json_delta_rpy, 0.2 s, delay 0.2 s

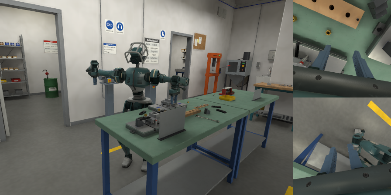R 317 -362 223, 0 0 -100, -97 -24 0, 26. L 390 466 127, -5 -2 -100, 91 -41 -3, 52. Base. Camera 1853 616 502, -94 -26 -23, -27 96 3

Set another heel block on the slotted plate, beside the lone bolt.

{"left": {"position": {"x": 32.9, "y": 19.1, "z": -11.9}, "rotation": {"roll": 0.5, "pitch": 2.0, "yaw": 12.8}}}
